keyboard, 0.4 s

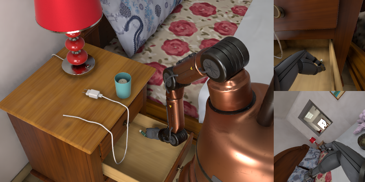R 730 644 1098, -67 -16 73, 73 4 68, 81, tips 13 -10 103, 18 89 104, 3 90 105, -11 90 102. L 69 1302 992, -1 73 69, 100 0 1, 0, tips 12 -36 105, 14 -44 106, 6 -37 59, -8 -34 53. Camera 1350, 0 72 70, 100 1 0

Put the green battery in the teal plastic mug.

L> a2 k1 q2 thumb 0 1 0 index 0 -2 0 ring 0 -1 -1
